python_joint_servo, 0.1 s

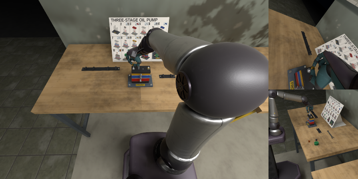R joints -40 11 -33 102 41 45 -61, 504 170 146, 0 0 -100, 68 74 0, 2, tips 18 34 106, 19 58 108, 7 45 62, -10 42 56, -22 41 51. Torso joints 569. Camera 14 156 594, 57 1 -82, 2 -100 0
arm.servo_j([-0.706, 0.191, -0.576, 1.775, 0.709, 0.787, -1.066])
arm.gripper.move(0.002)
arm.move_thumb(0.018, 0.034, 0.106)
arm.move_index(0.019, 0.058, 0.108)
arm.move_middle(0.007, 0.045, 0.062)
arm.move_ring(-0.010, 0.042, 0.056)
arm.move_little(-0.022, 0.041, 0.051)
torso.move(0.569)

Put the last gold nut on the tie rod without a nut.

arm.servo_j([-0.715, 0.201, -0.587, 1.791, 0.739, 0.770, -1.095])
arm.gripper.move(0.000)
arm.move_thumb(0.019, 0.039, 0.103)
arm.move_index(0.020, 0.052, 0.105)
arm.move_ring(-0.011, 0.042, 0.056)
arm.move_little(-0.021, 0.041, 0.051)
